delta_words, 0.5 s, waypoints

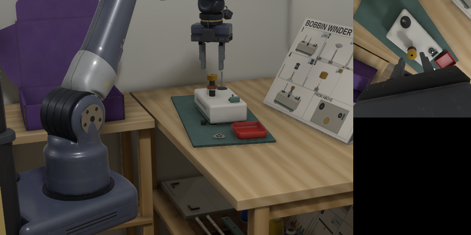R 95 376 1676, 1 100 2, 94 -1 -33, 42. Base. Camera 1337, -1 30 95, 100 2 0

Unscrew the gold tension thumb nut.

R left 1 down 27 near 2 B500500500
